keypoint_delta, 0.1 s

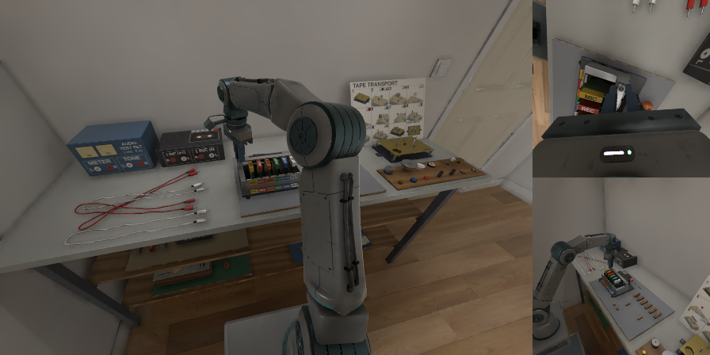R -94 388 573, 0 100 -1, -60 1 80, 15. Base. Camera 504, 0 65 76, 100 0 0

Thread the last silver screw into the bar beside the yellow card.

R500501499511499516489499487 B500500500
